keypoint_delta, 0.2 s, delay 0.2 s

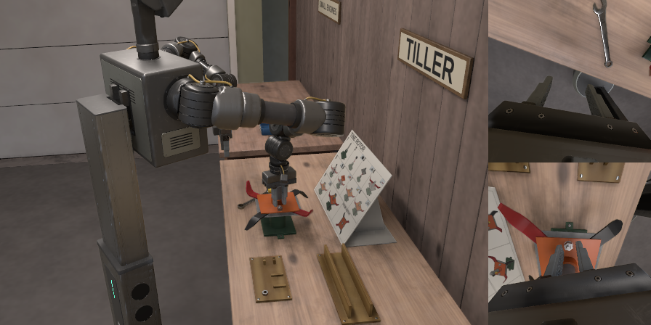R 93 843 1485, 0 100 0, -94 0 -35, 24. L -111 790 1840, 0 100 0, 22 0 -98, 64. Base. Camera 1808, -2 42 91, 100 4 0

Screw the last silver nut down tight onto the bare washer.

R480505394504501501495501499 L500500499 B500500500
